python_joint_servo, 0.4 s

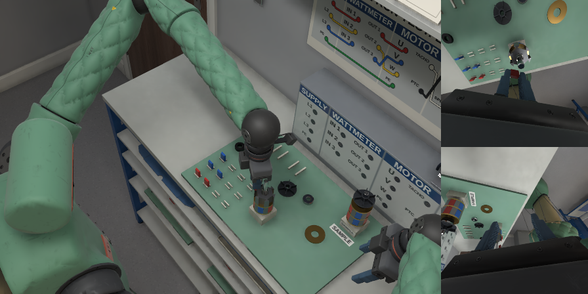R joints -36 112 47 107 136 -94 88, 618 -425 211, -27 37 -89, -81 -59 0, 68. L joints 123 21 -102 116 -62 78 -114, 559 -96 175, 0 1 -100, -39 -92 -1, 18. Torso joints 512. Camera 93 -678 1246, 33 53 -78, 85 -53 0
right.servo_j([-0.636, 1.953, 0.820, 1.874, 2.371, -1.635, 1.537])
right.gripper.move(0.068)
left.servo_j([2.151, 0.361, -1.786, 2.028, -1.080, 1.354, -1.991])
left.gripper.move(0.018)
torso.move(0.512)

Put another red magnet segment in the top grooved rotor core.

right.servo_j([-0.636, 1.952, 0.820, 1.876, 2.370, -1.634, 1.537])
left.servo_j([2.133, 0.348, -1.788, 2.025, -1.101, 1.339, -1.996])
left.gripper.move(0.016)
